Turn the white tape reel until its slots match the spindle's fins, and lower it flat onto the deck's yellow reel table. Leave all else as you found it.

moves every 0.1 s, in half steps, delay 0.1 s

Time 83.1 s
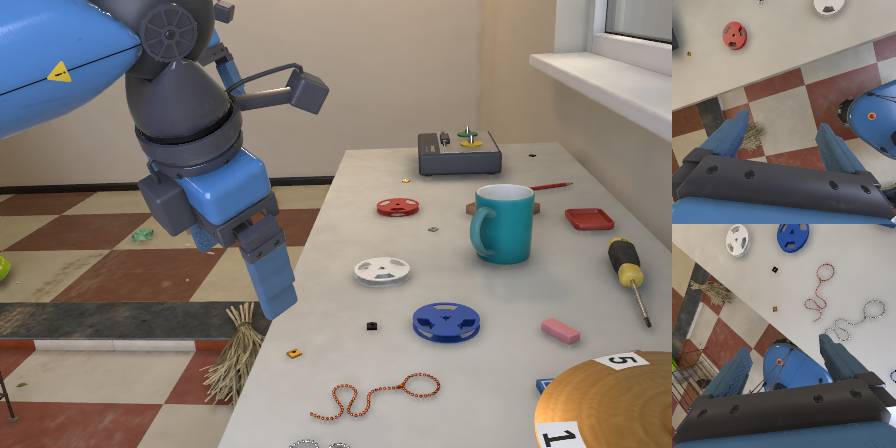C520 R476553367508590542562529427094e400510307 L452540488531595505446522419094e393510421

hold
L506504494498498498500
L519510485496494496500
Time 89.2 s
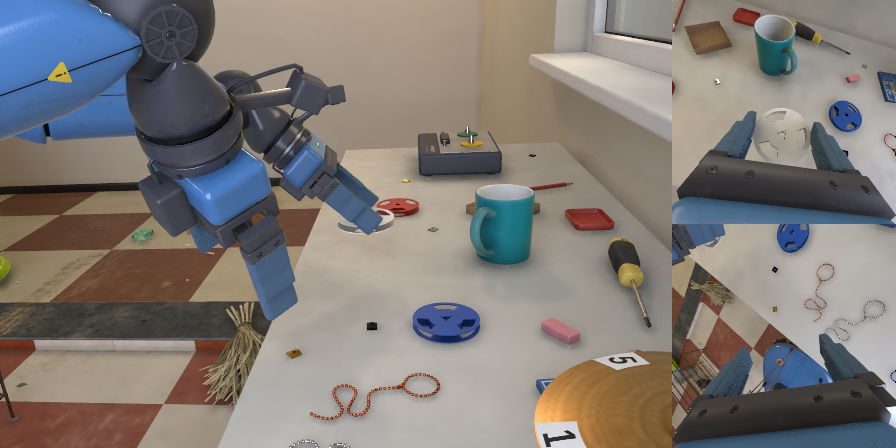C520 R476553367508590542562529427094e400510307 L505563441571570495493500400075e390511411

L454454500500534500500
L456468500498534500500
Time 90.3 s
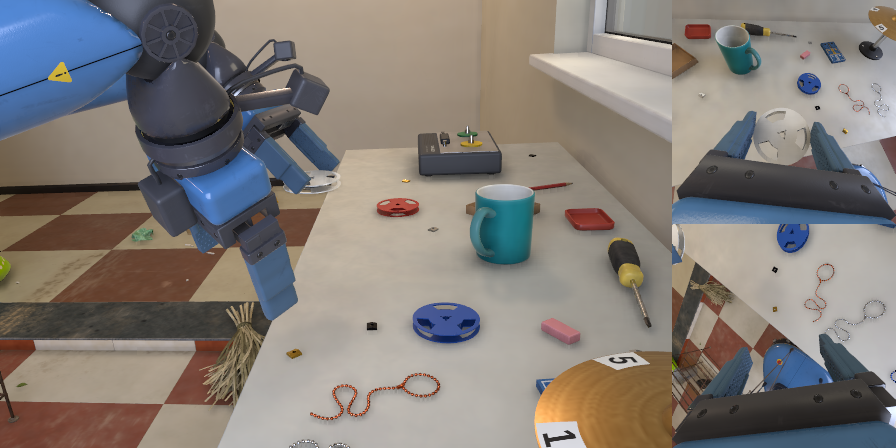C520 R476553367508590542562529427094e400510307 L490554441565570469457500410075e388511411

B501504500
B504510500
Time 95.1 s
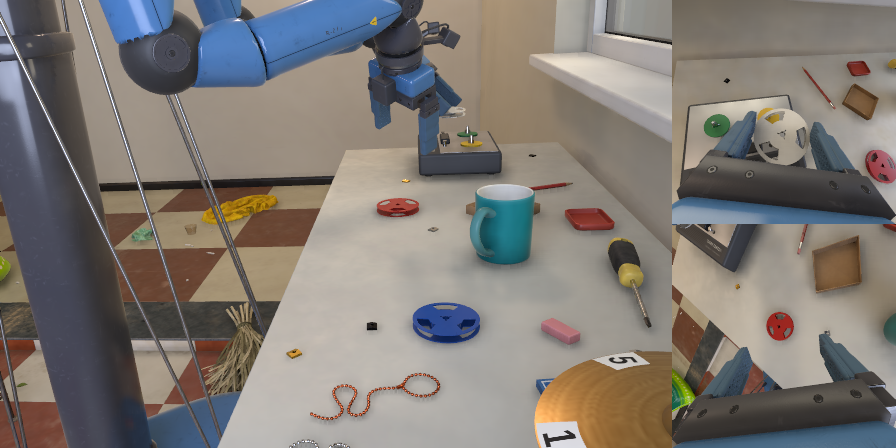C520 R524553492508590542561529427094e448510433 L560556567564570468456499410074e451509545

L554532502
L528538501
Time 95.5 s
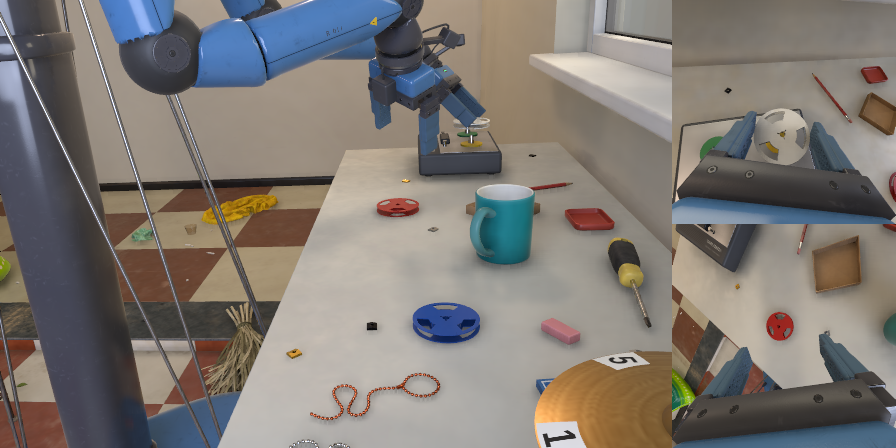C520 R524553492508590542561529427094e448510433 L570563568565570468456500410074e463505550

L498520500
L498516500
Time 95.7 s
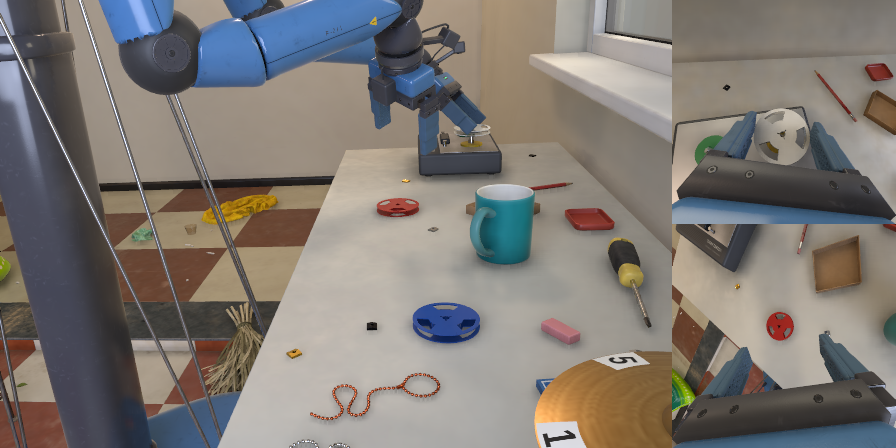C520 R524553492508590542561529427094e448510433 L570566568565569469456500410074e464504550

L500514500
L500514500
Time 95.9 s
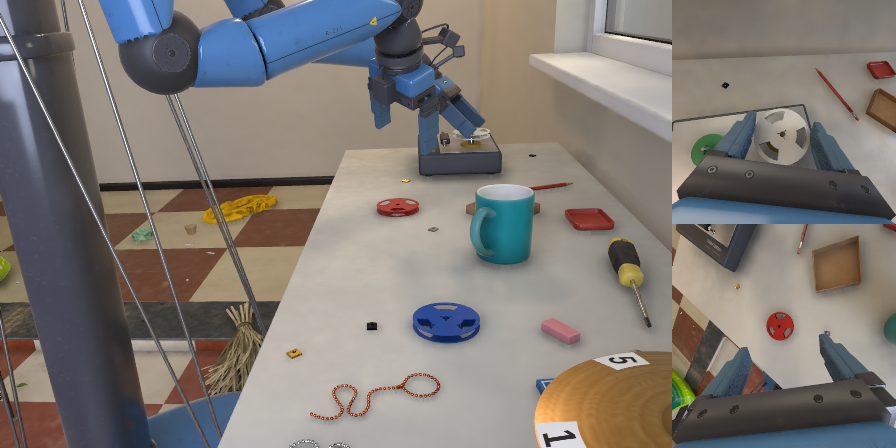C520 R524553492508590542561529427094e448510433 L570568568565570469456500410074e464504551

L500514500
L500514500
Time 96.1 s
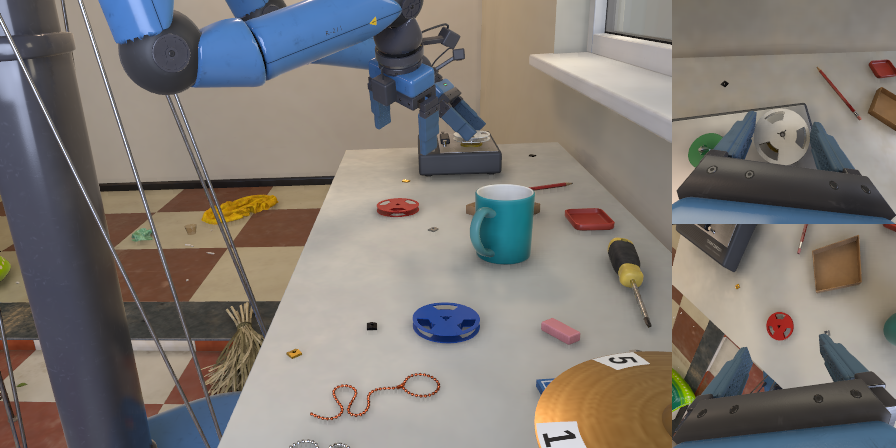C520 R524553492508590542561529427094e448510433 L570570568565569469457500410074e465504551

L500512500
L500508500
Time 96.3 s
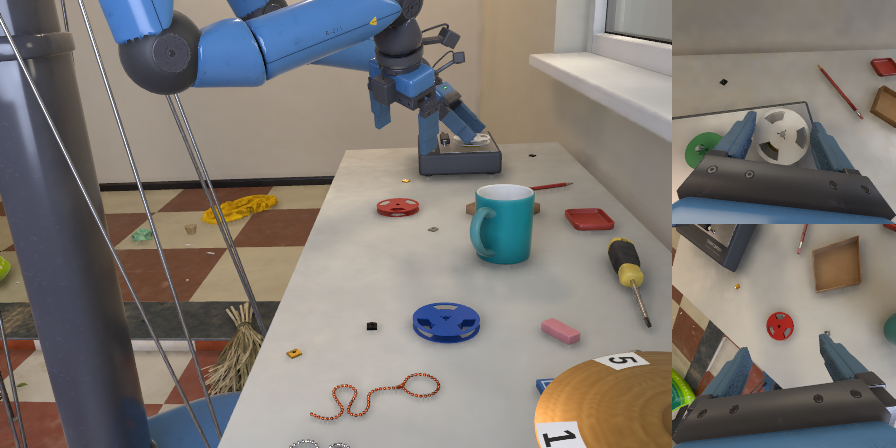C520 R524553492508590542562529427094e448510433 L570572568565569469457500410074e466503551

hold
hold
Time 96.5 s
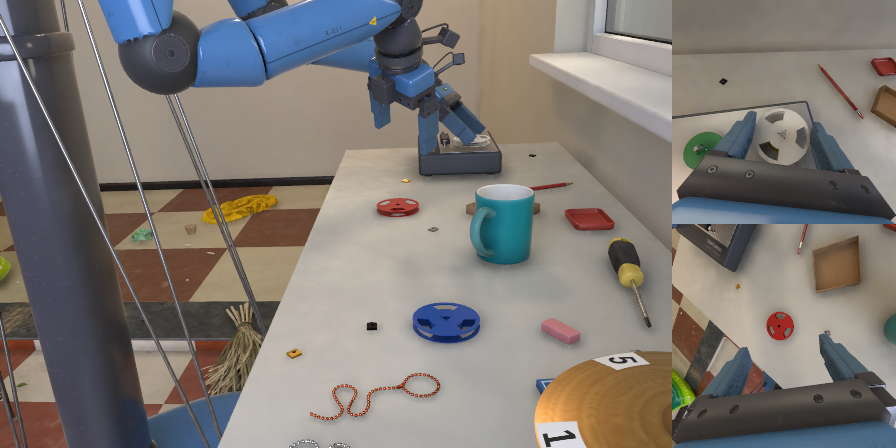C520 R524553492508590542562529427094e448510433 L570572568565569468456500410074e466503551

L500502500502500500510
L500502500502500500508
hold
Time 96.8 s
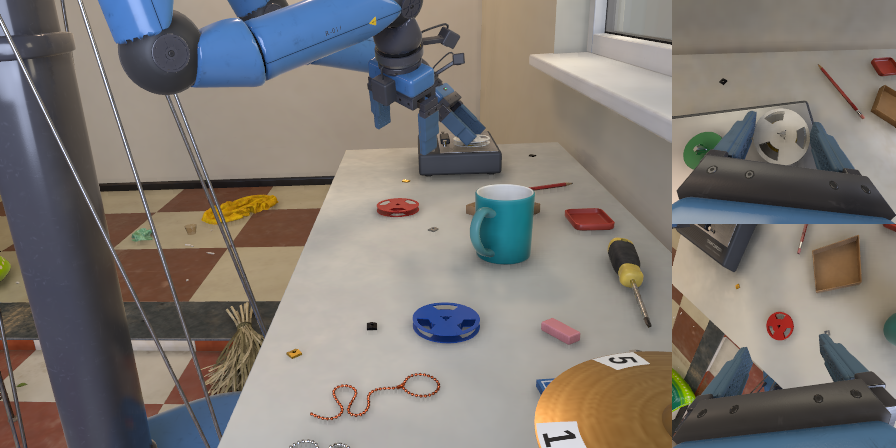C520 R524553492508590542561529427094e448510433 L570572568565569469456500410074e466503551

hold
hold
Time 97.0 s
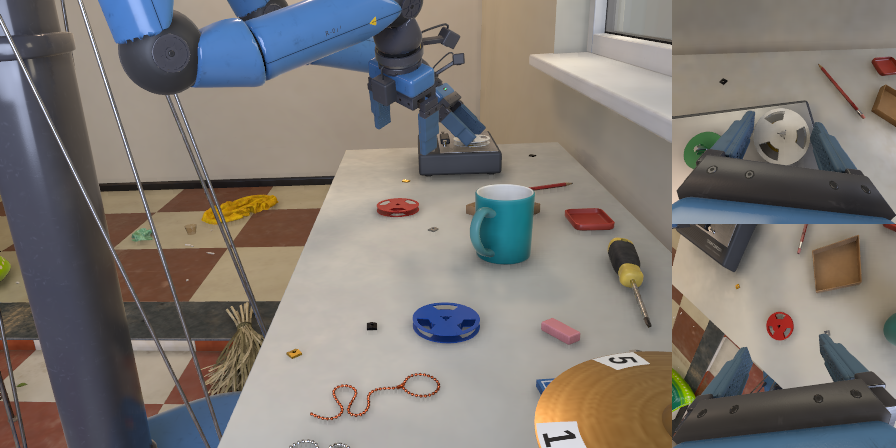C520 R524553492508590542561529427094e448510433 L570572568565570469457500410085e466503551

hold
L500492500
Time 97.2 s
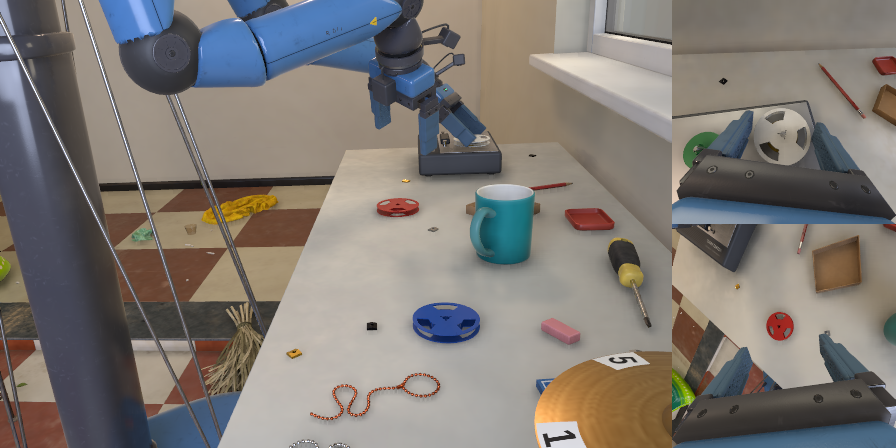C520 R524553492508590542561529427094e448510433 L570572568565570469456500410082e466503551

L498480500
L492466502500500500511
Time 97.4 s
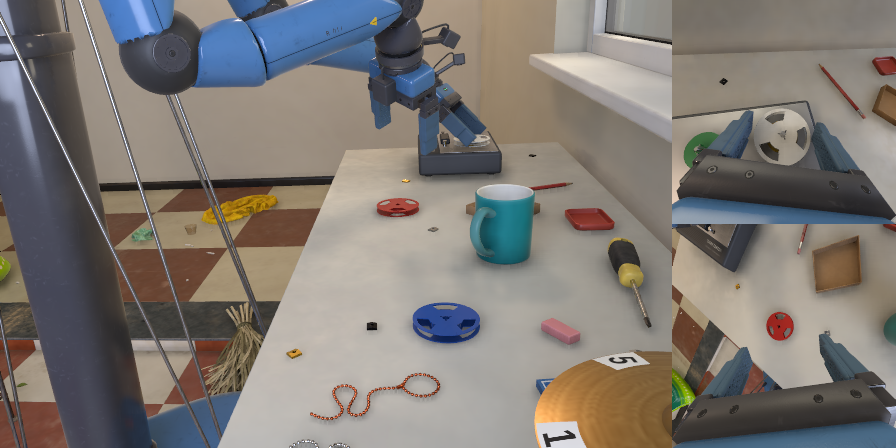C520 R524553492508590542561529427094e448510433 L570571568565570469457500410082e465504551

L484452507
L471442513
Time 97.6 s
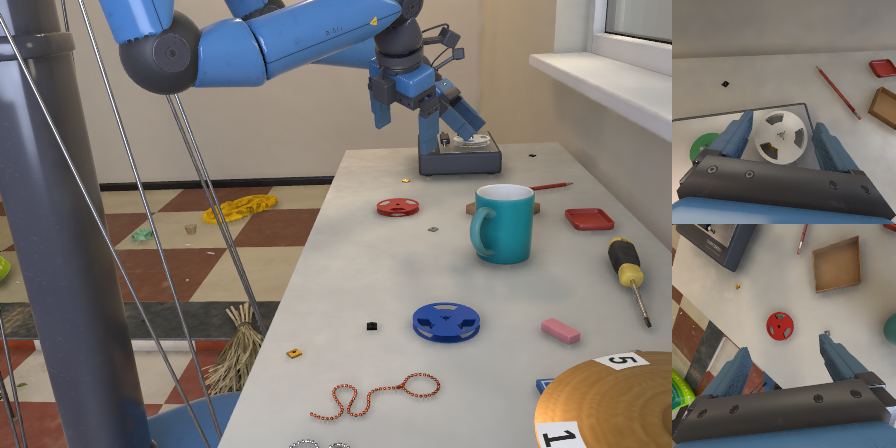C520 R524553492508590542561529427094e448510433 L569567569565570469457500410082e462505550

L459442520
L455446522
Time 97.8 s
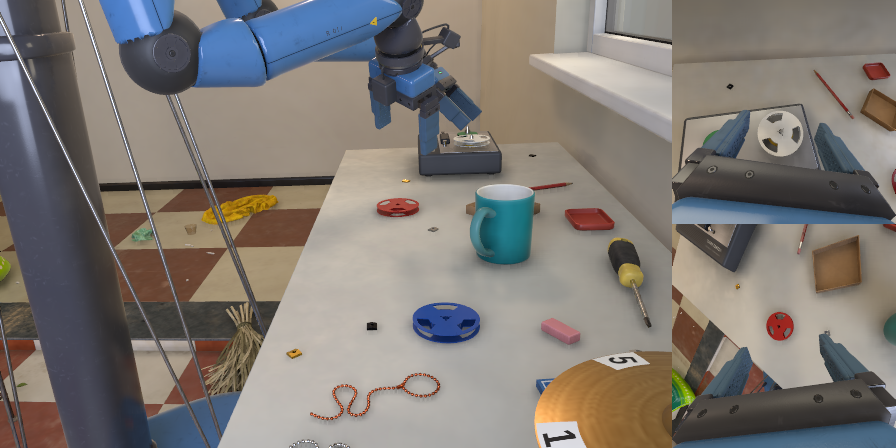C520 R524553492508590542561529427094e448510433 L567562570565570469457501410093e460506549

L461452520
L471464515
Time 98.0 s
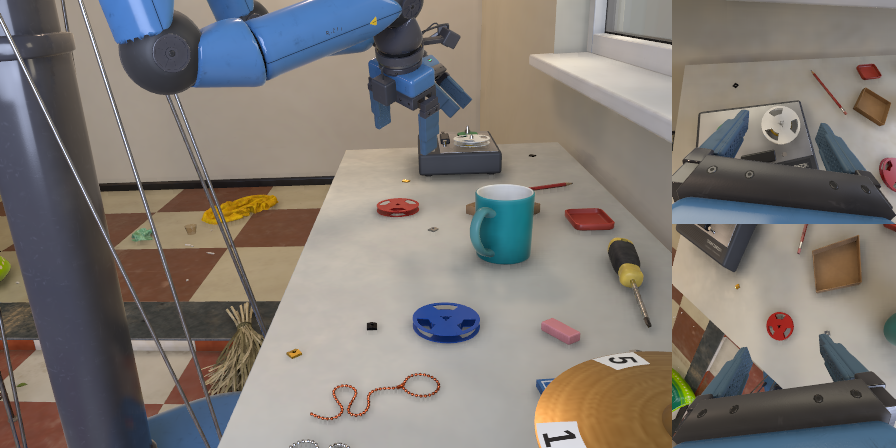C520 R524553492508590542562529427094e448510433 L561555572565570469457501410093e456507548

L480478509
L490488506
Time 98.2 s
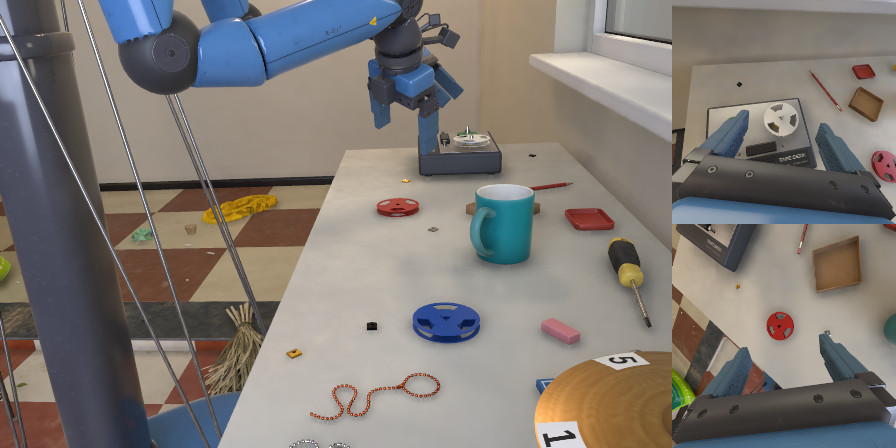C520 R524553492508590542562529427094e448510433 L558551574565570469457501410093e453508548

hold
hold
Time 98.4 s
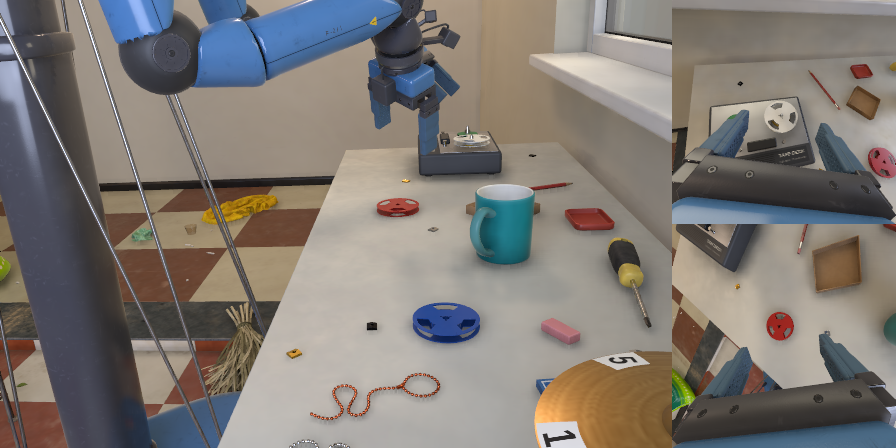C520 R524553492508590542561529427094e448510433 L557550575565570469457500410093e453508547

hold
hold
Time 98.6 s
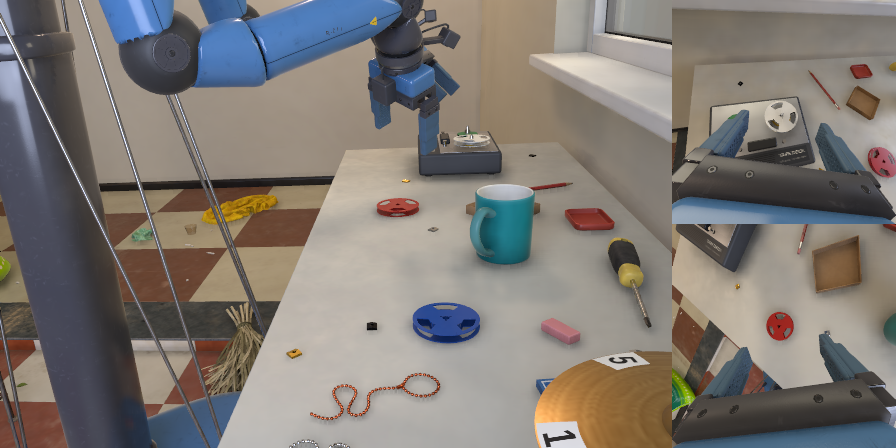C520 R524553492508590542561529427094e448510433 L557550575565570469457500410093e453508547

hold
hold
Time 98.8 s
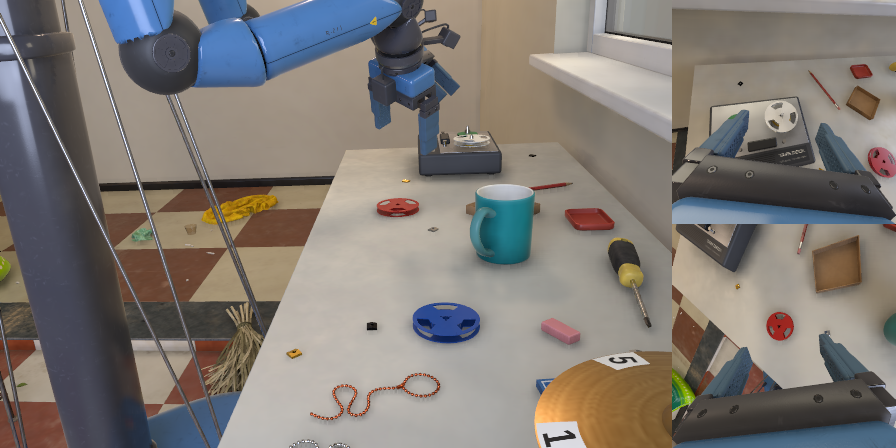C520 R524553492508590542561529427094e448510433 L557550575565570469457500410093e453508547

hold
hold
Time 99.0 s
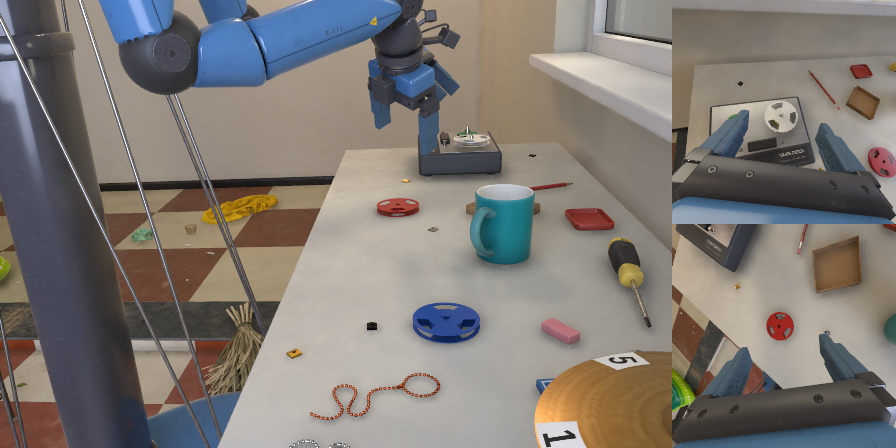C520 R524553492508590542561529427094e448510433 L557550575565570469457500410093e453508547

hold
hold
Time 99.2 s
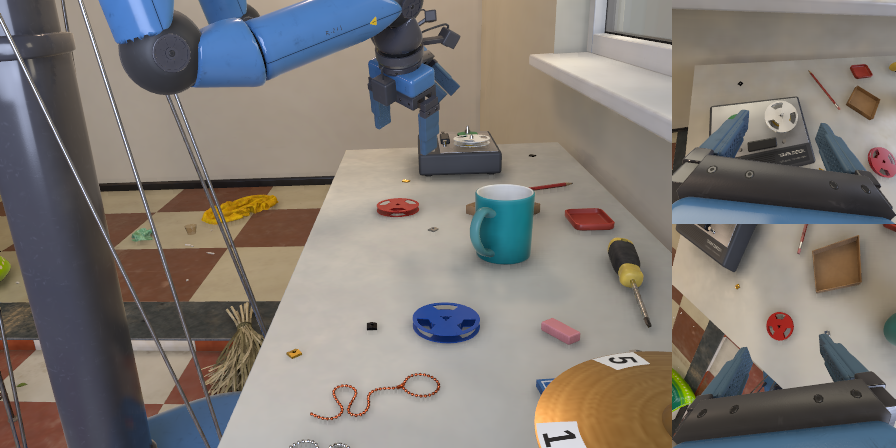C520 R524553492508590542561529427094e448510433 L557550575565570469457500410093e453508547

done
